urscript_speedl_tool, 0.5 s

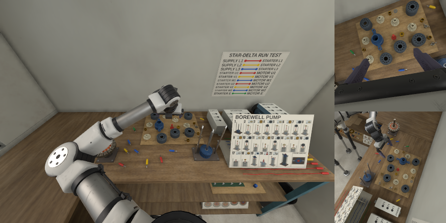R 12 385 485, 2 84 54, 100 1 -6, 110. Base. Camera 624, 0 59 80, 100 0 0

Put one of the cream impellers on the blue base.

speedl(in_tool([0.051, 0.110, 0.210, -0.04, 0.19, 0.06]), a=5)
rq_move(128)
set_base([0.000, 0.000, 0.000])
